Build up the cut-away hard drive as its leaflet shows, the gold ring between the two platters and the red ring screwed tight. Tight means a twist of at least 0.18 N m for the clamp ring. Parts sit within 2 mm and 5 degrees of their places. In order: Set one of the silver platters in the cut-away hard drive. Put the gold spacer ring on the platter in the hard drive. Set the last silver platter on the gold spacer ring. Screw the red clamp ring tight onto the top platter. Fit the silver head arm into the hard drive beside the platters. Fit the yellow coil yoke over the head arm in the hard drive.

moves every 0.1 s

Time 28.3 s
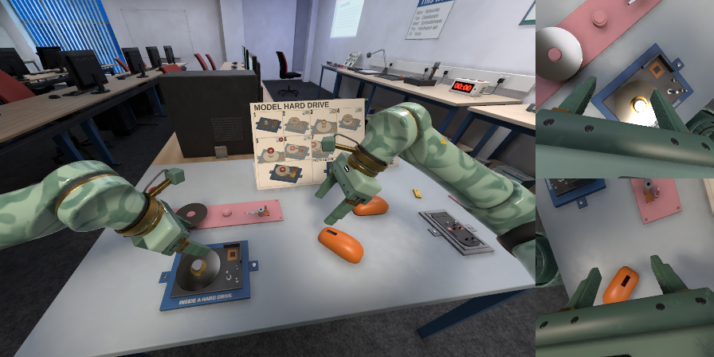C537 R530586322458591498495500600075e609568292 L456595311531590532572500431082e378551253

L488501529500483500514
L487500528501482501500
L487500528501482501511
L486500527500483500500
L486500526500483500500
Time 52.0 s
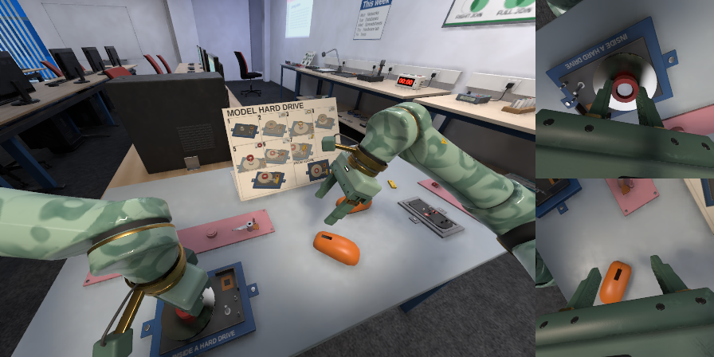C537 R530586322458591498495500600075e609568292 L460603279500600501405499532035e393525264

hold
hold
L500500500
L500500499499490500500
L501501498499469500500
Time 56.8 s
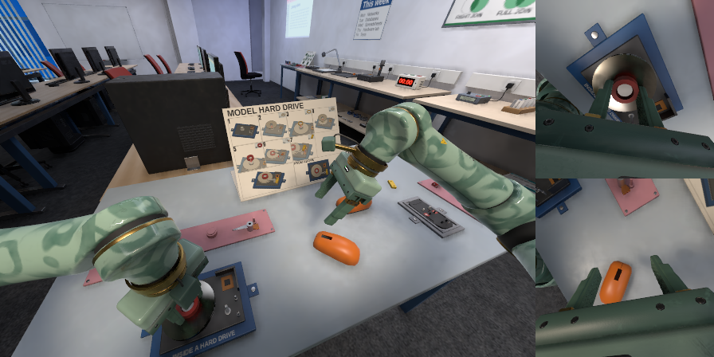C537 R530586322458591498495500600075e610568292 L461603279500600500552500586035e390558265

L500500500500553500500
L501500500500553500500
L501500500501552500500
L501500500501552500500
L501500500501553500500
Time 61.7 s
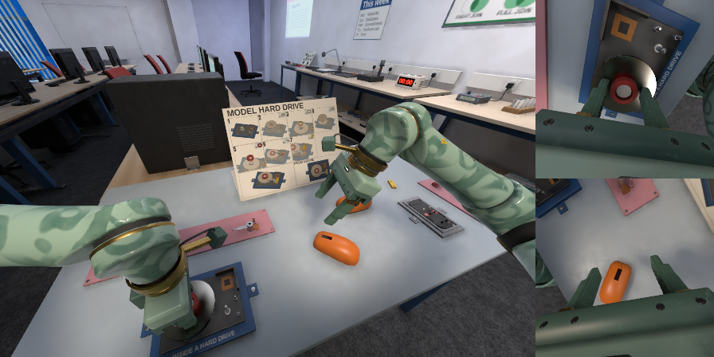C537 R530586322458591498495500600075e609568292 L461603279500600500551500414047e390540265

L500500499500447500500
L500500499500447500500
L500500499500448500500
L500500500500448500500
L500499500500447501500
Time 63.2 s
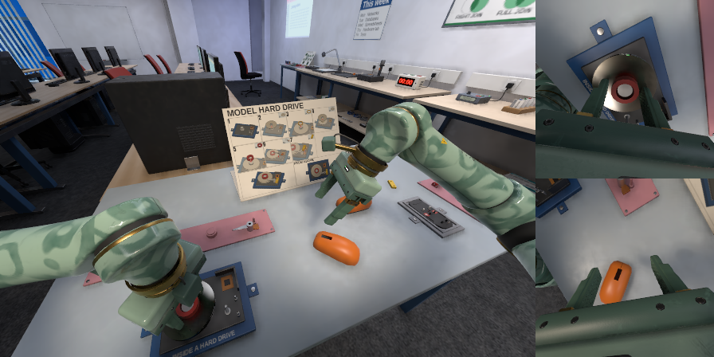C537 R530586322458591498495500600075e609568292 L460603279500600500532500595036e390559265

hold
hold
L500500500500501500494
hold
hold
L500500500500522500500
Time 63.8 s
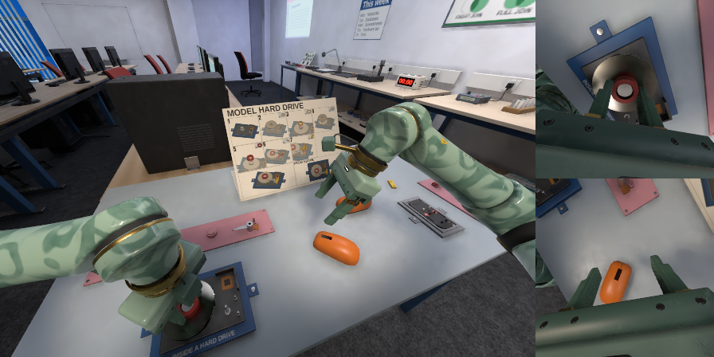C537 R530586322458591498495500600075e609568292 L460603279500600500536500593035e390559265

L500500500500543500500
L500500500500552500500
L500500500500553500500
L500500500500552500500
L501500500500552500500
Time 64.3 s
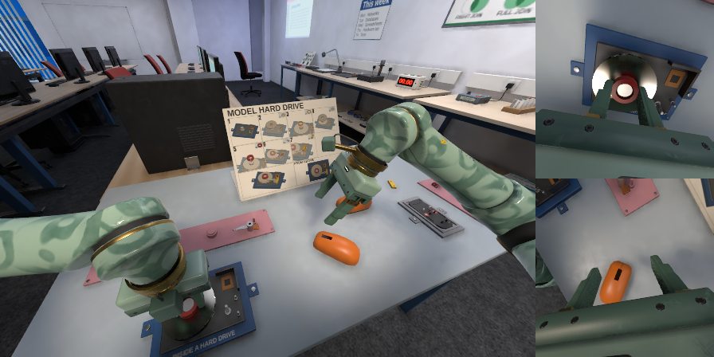C537 R530586322458591498495500600075e610568292 L460603279500600500597500524035e389551265

L501500500501553500500
L501500500501553500500
L501500500501553500500
L501500500500553500500
L502500500500552500500
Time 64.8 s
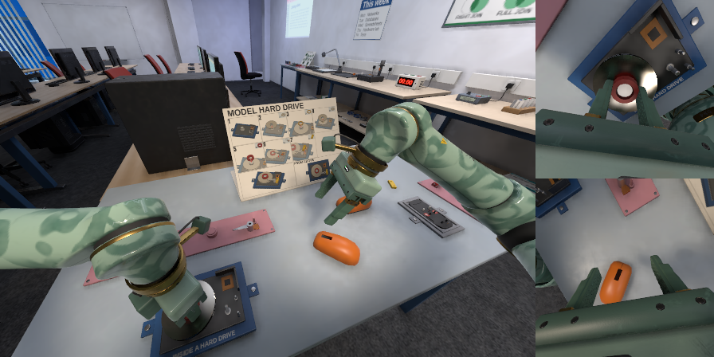C537 R530586322459591498495500600075e610568292 L460603279500600500574500432035e389542265

L502500500500552499500
L502500499500553499500
L502500499500553499500
L502500499500553499500
L502500499500553499500
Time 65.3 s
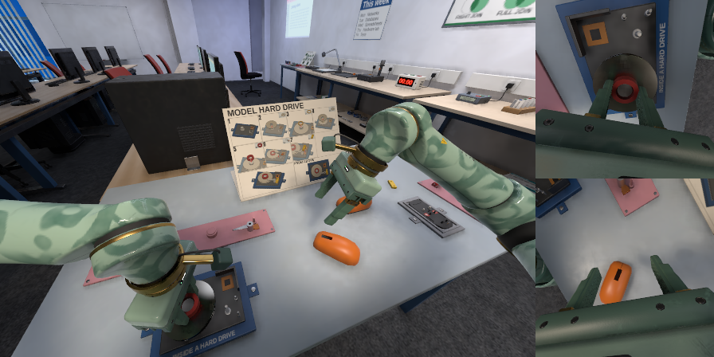C537 R530586322459591498495500600075e610568292 L460603279500600500485500401035e390535265

L502500499500553499500
L502500498500553499500
L502500498500553499500
L502500498500553499500
L502500498500553499500
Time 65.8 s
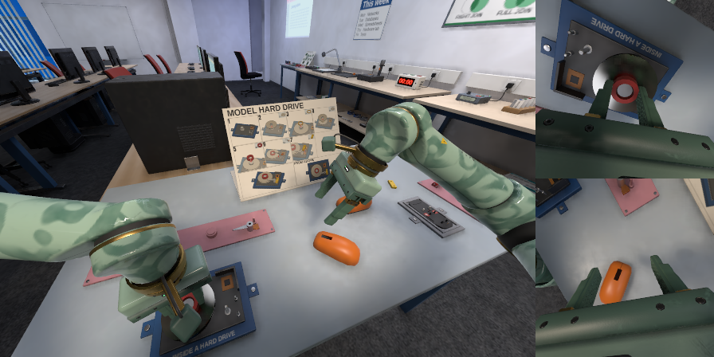C537 R530586322458591498495500600075e610568292 L460603279500600500409500458035e392529265

L502500498500552499500
L502500498500552499500
L502500498500549499500
L502500498500531499500
L501500498500512499500
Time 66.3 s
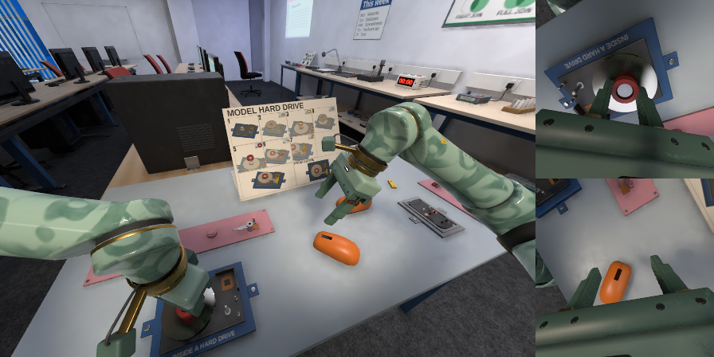C537 R530586322458591498495500600075e610568292 L460603279499600500405499532035e394525265

hold
hold
L500499499500500500500
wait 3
L500499499500499500512
hold
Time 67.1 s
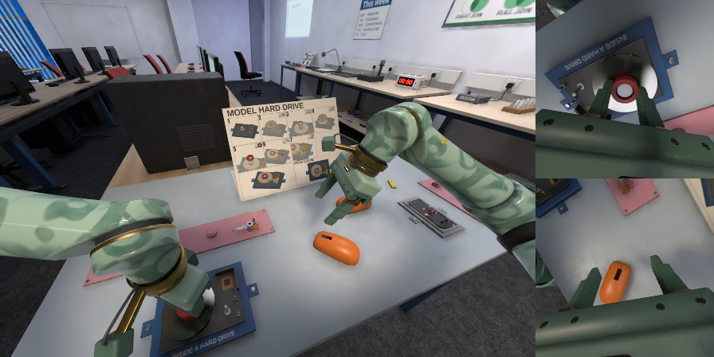C537 R530586322458591498495500600075e609568292 L460603279499600500406499533047e394525265

L500500499500498500500
L501500499500482499500
L501500499500461499500
L501500499500450500500
L500500499500448500500
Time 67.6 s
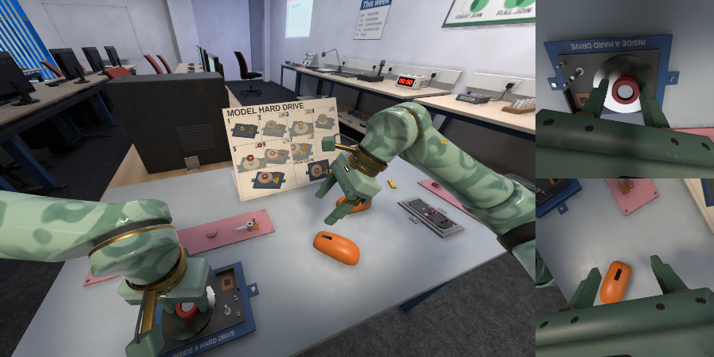C537 R530586322458591498495500600075e610568292 L460604279500600500401500486047e393528265

L500499499500448500500
L500500499500447500500
L500500500500447500500
L500500500500448500500
L500499500500448500500
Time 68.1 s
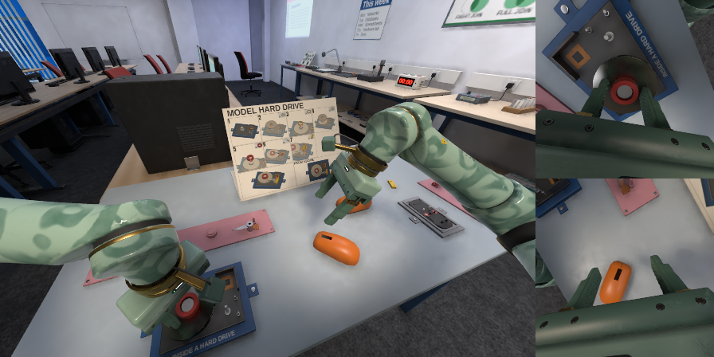C537 R530586322458591498495500600075e609568292 L460604279500600500457500410047e391533265

L500499499500447500500
L500500499500447500500
L500500500500448500500
L500500500500448500500
L500500499500448500500
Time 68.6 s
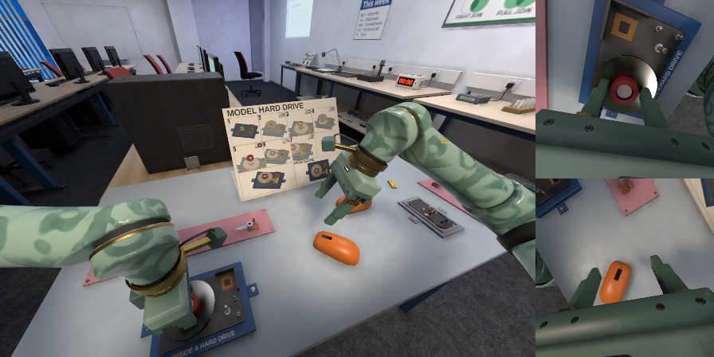C537 R530586322458591498495500600075e609568292 L460604279500600500551500414047e390540265

L500500499500447500500
L500500499500447500500
L500499500500448500500
L500499500500448500500
L500500500500447500500
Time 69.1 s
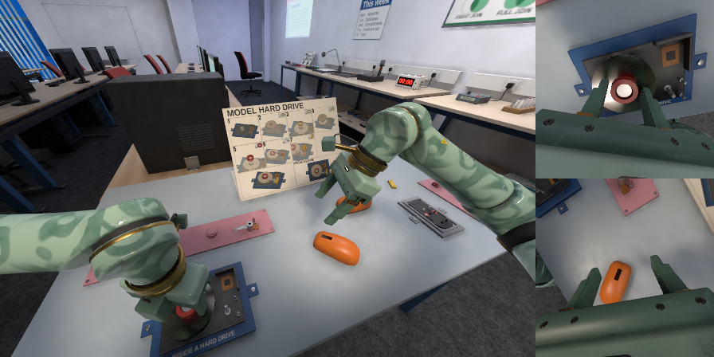C537 R530586322458591498495500600075e609568292 L460603279500600500600500495047e389548265

L500500499500447500500
L500500499499448500500
L500500499499448500500
L500500500500448501500
L500500500500449501500
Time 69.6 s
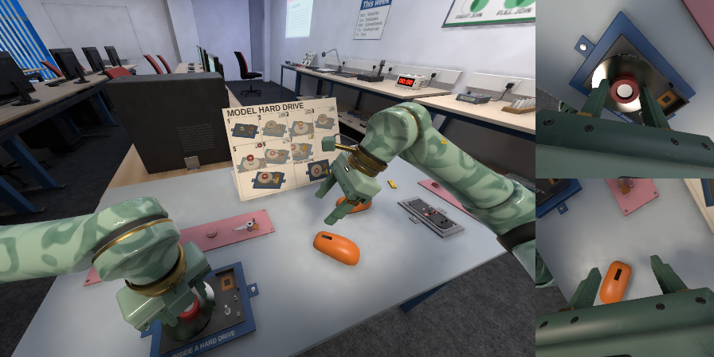C537 R530586322458591498495500600075e609568292 L460604279500600500560500580047e389556265

L501499499500465500500
L500500499500486500500
hold
L500500499500500500483
hold
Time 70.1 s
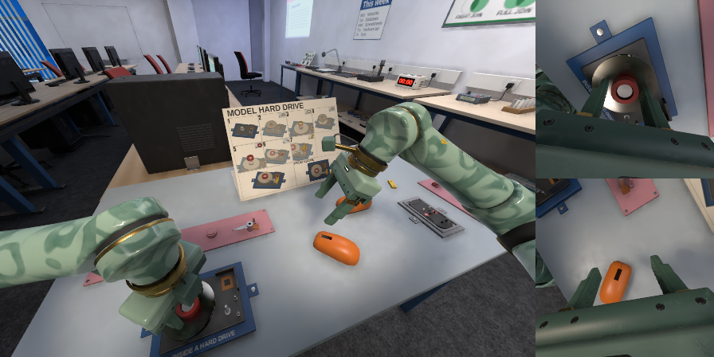C537 R530586322458591498495500600075e609568292 L460604279500600500532500595047e390559265

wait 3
L500499500500501500494
hold
L500499500500500500500
hold
L500499499500501500500
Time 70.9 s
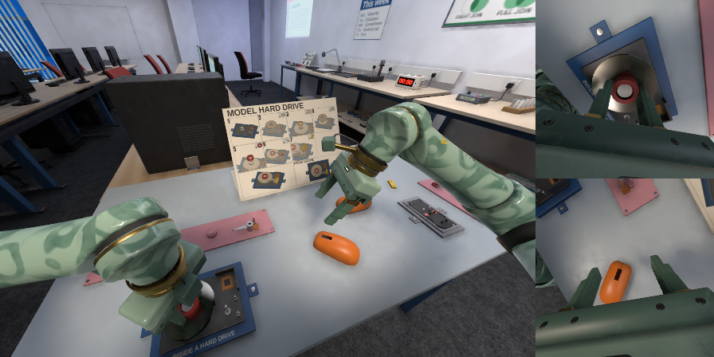C537 R530586322458591498495500600075e609568292 L460604279500600500532500595036e390559265

L500499499500517500500
L500499499500537500500
L500499499500548500500
L500499500500550500500
L500499500500551500500
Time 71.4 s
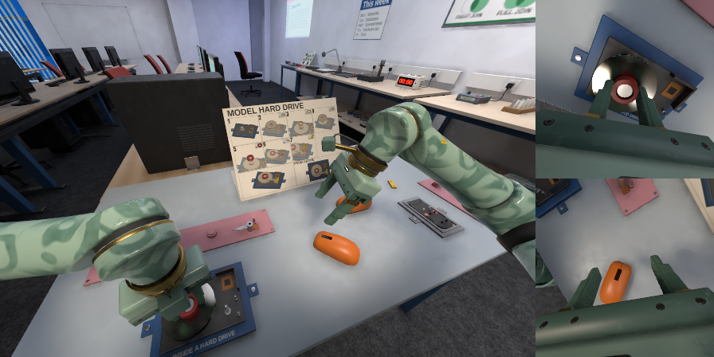C537 R530586322458591498495500600075e610568292 L460604279500600500588500548036e389553265

L500499500501551500500
L501499500501551500500
L501499500501550500500
L501499500501550500500
L501499500500551500500
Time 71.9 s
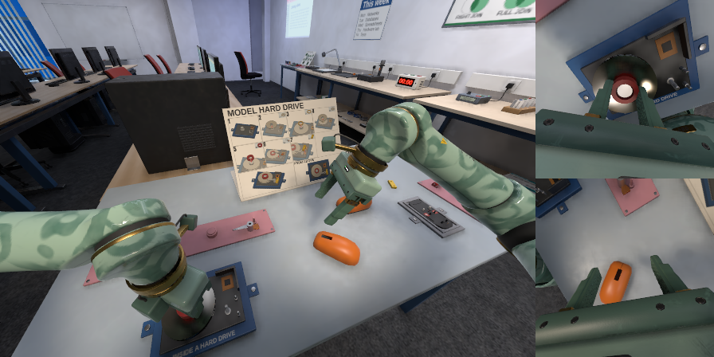C537 R530586322459591498495500600075e610568292 L460604279500600500590500457036e389545265

L501499500500551500500
L501499499500551499500
L501499499500551499500
L502499499500551499500
L502499499500551499500
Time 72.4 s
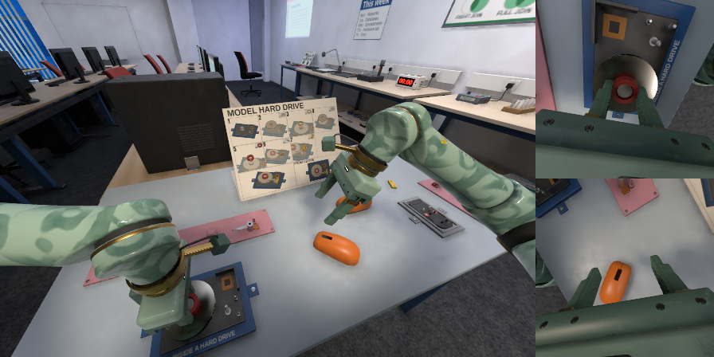C537 R530586322459591498495500600075e610568292 L460604279499600500518500402035e390538265

L502499499500551499500
L502499499500550499500
L502499499500550499500
L502499498500551499500
L502499498500551499500
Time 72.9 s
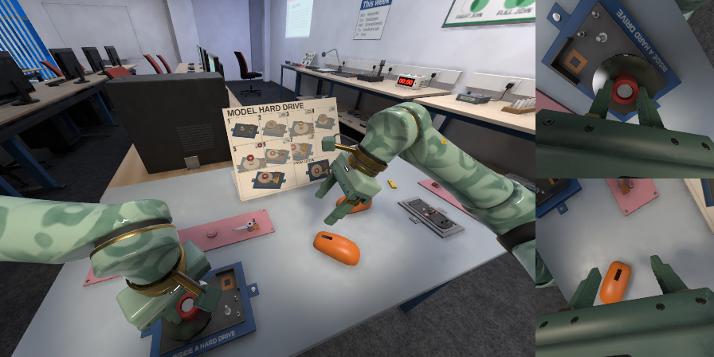C537 R530586322459591498495500600075e610568292 L460604279500600500431500428035e391532265

L502499498500545499500
L502499498500538499500
L502499498500533500500
L501499498500528500500
L501499498500518500500
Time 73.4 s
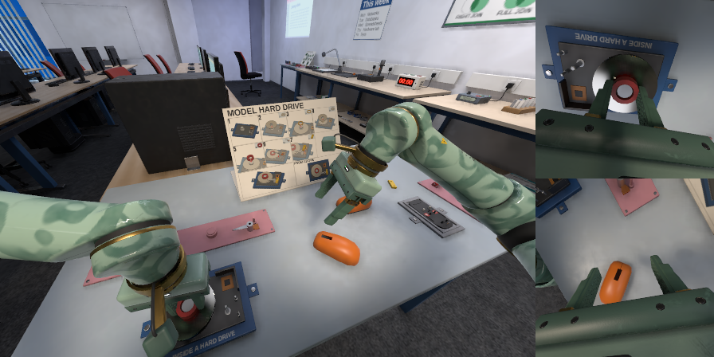C537 R530586322458591498495500600075e609568292 L460604279500600500402500481036e392528265

L500499499500500500500
hold
hold
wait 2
L500499500500498500513
hold
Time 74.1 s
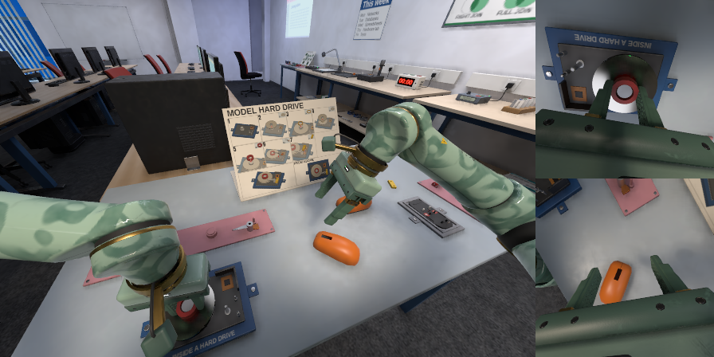C537 R530586322458591498495500600075e609568292 L460604279500600500402500479047e392528265

hold
L500500499
hold
hold
L500499500
L500494500
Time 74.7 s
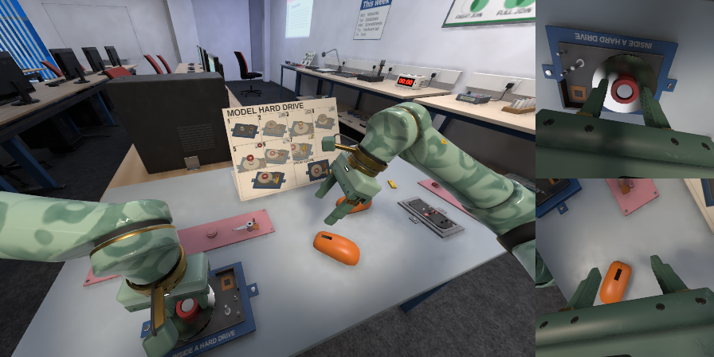C537 R530586322458591498495500600075e609568292 L460603279500600500403500478048e392528265

L500488499
L496481500501500500500
L490477501502500501500
L477479503503500503500
L463486506505500504500
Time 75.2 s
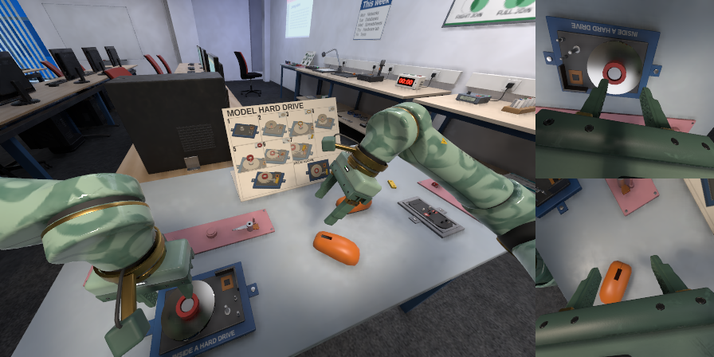C537 R530586322458591498495500600075e609568292 L453594280497600504403498478048e388522259

L453491509506500504500
L448492511507500505500
L447493512508500506500
L446493511508500506500
L445492508507500506500
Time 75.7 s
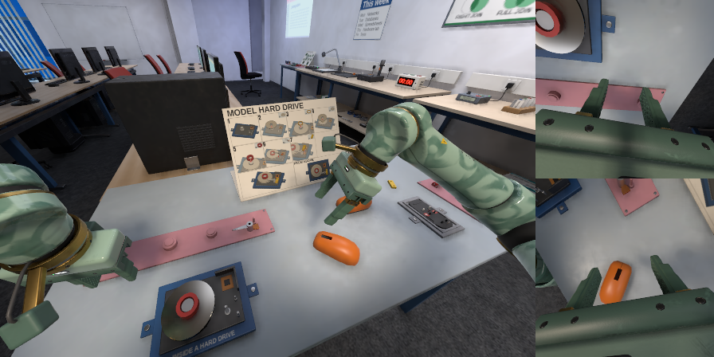C537 R530586322458591498495500600075e609568292 L425590286489598517403493477048e374521238

L445491505508500506500
L445492502508500506500
L446492500508500506500
L448491499508500506500
L451491499507499506500e490527463
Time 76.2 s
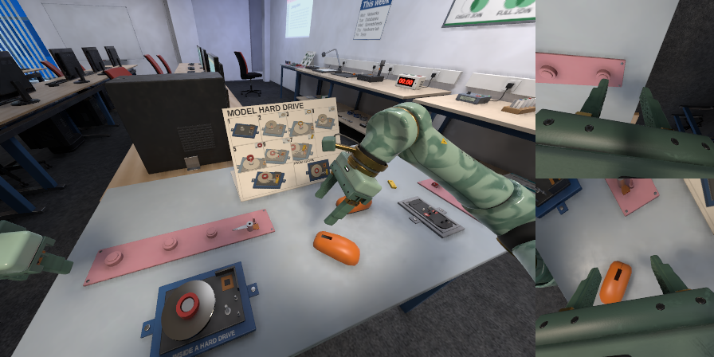C537 R530586322458591498495500600075e610568292 L397585287481593531404488476048e365529213

L462493499505499505500e493525473
L475496499504499504500
L487497500
hold
L500500500500500501500
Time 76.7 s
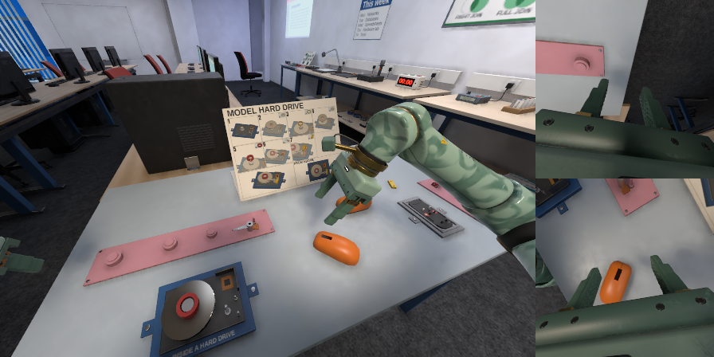C537 R530586322458591498495500600075e609568292 L387583287477591535404485475048e363537205

hold
hold
B498496503
B495489509
L501498499 B491480515
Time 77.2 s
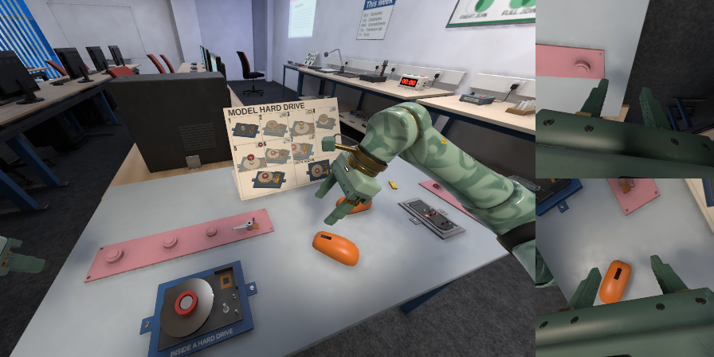C537 R530586322459591498495500600075e609568292 L388584287477591535404485475048e362536206

B488473520
B485466525
B483460530
B481456533
B479452535
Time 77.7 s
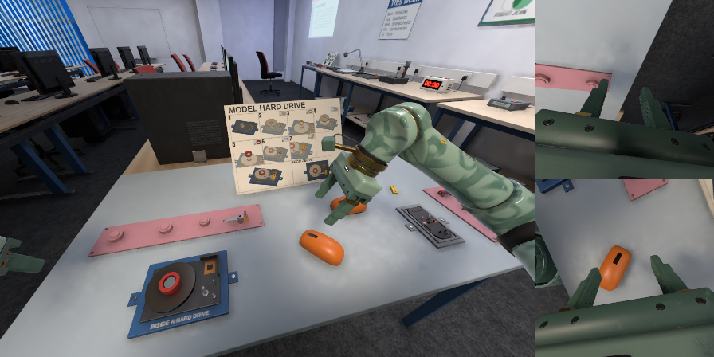C537 R530586322459591498495500600075e608568291 L387584287477591535404485475048e360537207

B478450537
B479450538
B480452537
B480454534
B481458531
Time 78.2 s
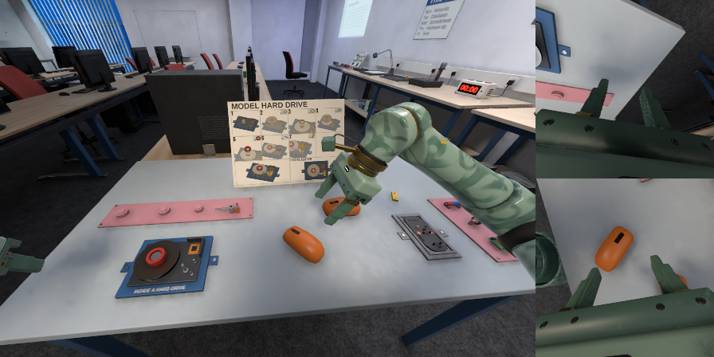C537 R530586322459591498495500600075e608568291 L387584287477591535404485475048e361537207

B484463527
B487470523
B490477517
B493485511
hold
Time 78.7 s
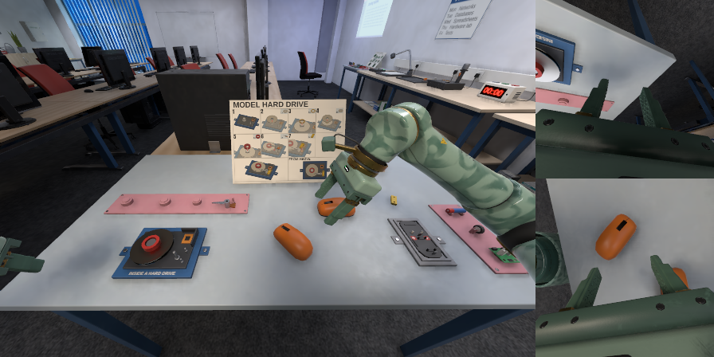C537 R529586322458591498495500600075e609568292 L387583287476591535404485475048e362537206

hold
hold
hold
hold
R493500503
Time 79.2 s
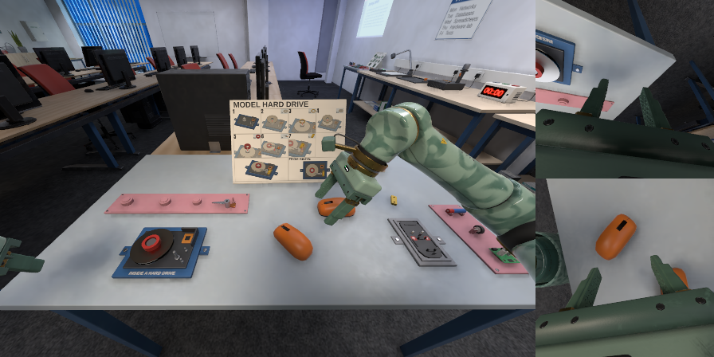C537 R529586323458591498495500600075e609568292 L387583287476591535404485475048e363537205

R484501507
R472503512500501500500
R463504516
R457504519500502500500
R454504520
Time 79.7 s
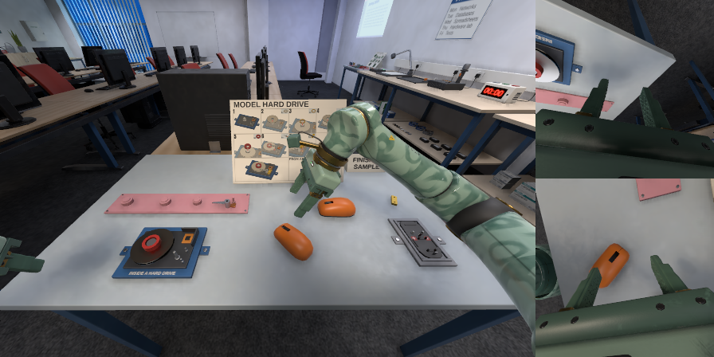C537 R511588330459591498497501600075e595570302 L387583287476591535404485475048e363536205

R454504520
R454504521501501501500
R454504521501502501500e455502514
R454504520
R454504520501502500500
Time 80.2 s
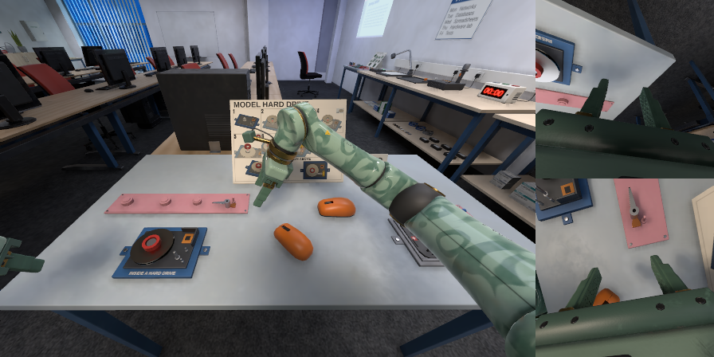C537 R487591341459591499498501600075e571570311 L387584287476591535404485475048e363536205

R454504520
R455504520501502501500
R458504518
R468503514
R480501509
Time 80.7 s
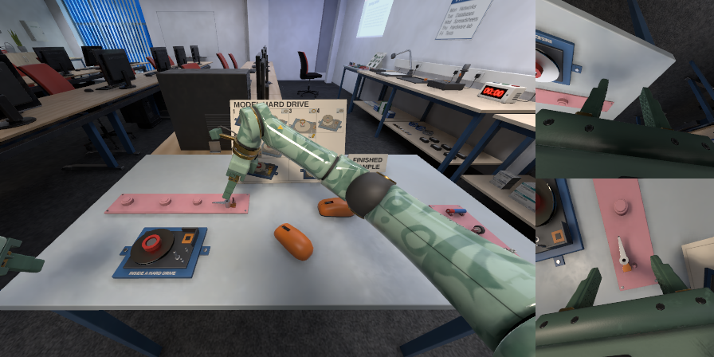C537 R466593350459591499500501600075e548565313 L387584287476591535404485475048e363536205

R491500505
hold
hold
R500499500
R500500499500500500494
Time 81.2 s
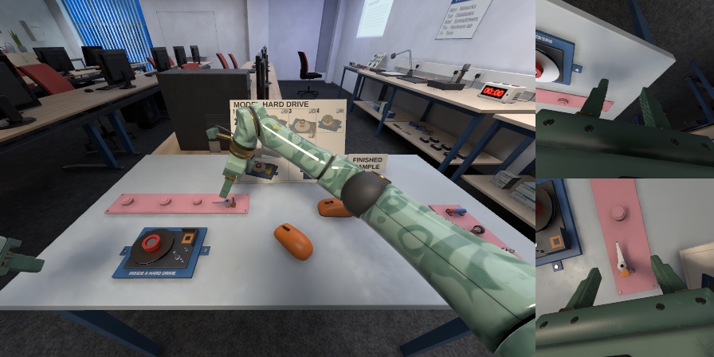C537 R464593351458591500501500600074e546565313 L387584287476591535404485475048e363537205

R499502498
R498506497500499500462
R496512496
R496516494500498500491
R497519495
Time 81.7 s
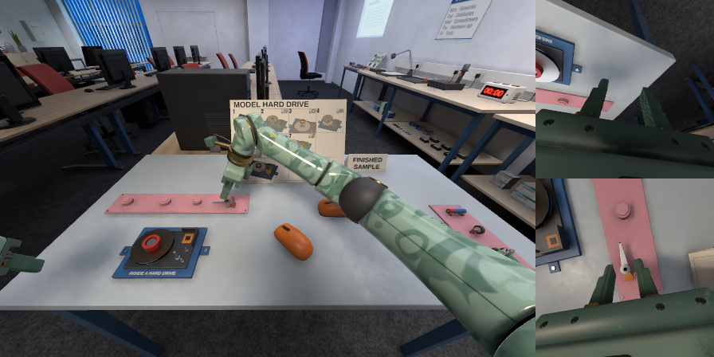C537 R463599349458591499498500600030e545567312 L387584287477591535404485475048e363537205

R498519497
R499518498
R500516499
R501511500
R501507500
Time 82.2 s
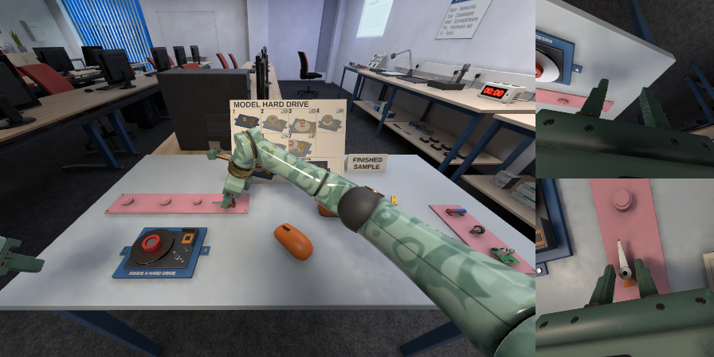C537 R462607348458591499498500600030e545572311 L387584287476591535404485475048e363537205

hold
hold
R500500499501499500483
hold
R501499500500500500500
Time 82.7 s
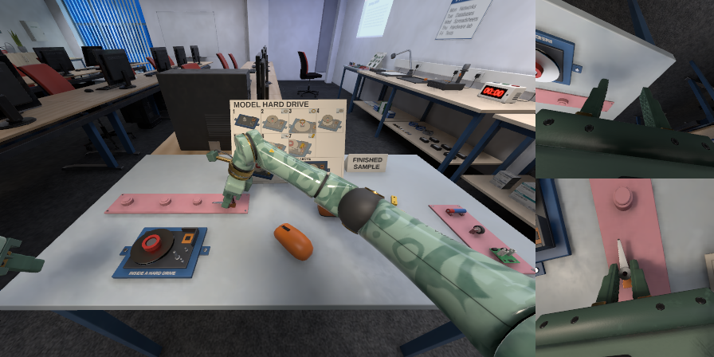C537 R462608348458591499497499600017e545573311 L387584287476591535404485475048e363537205

R501499500
hold
R500499499500500500495
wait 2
R500495500
R500490500
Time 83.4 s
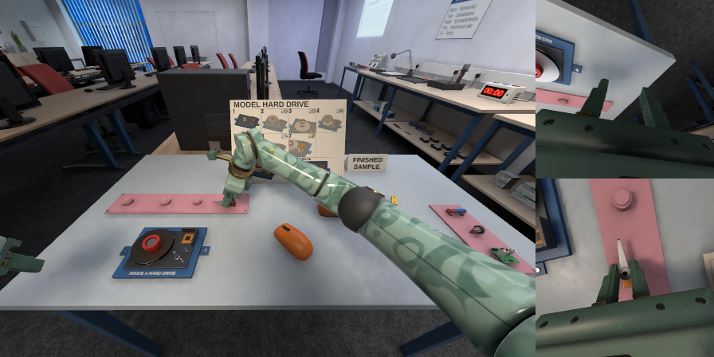C537 R462606348458591499498500600017e545572311 L387584287476591535404485475048e363537205

R500482499
R500476499
R498472496
R496473491
R490479481
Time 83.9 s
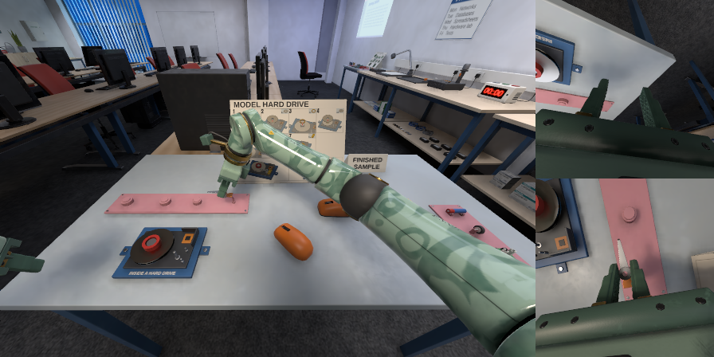C537 R461594346458591499498500600017e545566313 L387584287476591535404485475048e363537205

R485487471
R480494462500501500500
R477498457
R476499455e488502497
R476499454499501500500e486500497
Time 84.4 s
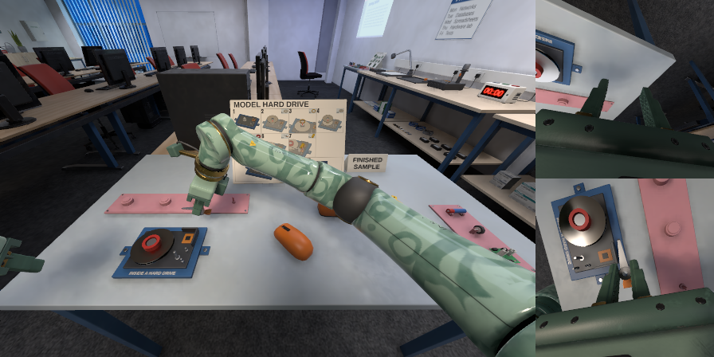C537 R450592324458591500499499600017e541567312 L387584287476591535404485475048e363537205

R476499454e484498497
R477500456e483496496
R481502463500500500500
R485504470
R491506482
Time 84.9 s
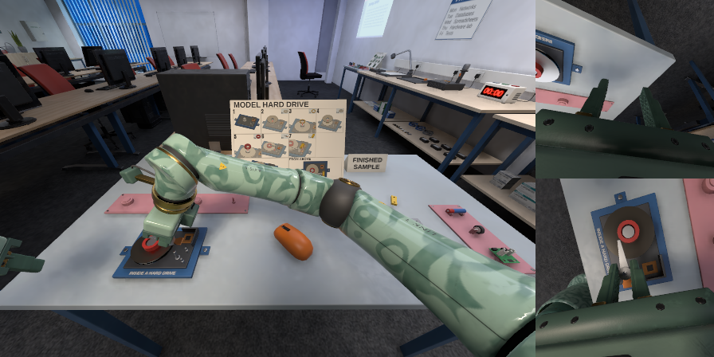C537 R440593305459591500500500600017e532566309 L387584287476591535404485475048e363537205

R496505492e498501499
R499503497e501499501
hold
R501499500500501501500
R501499500
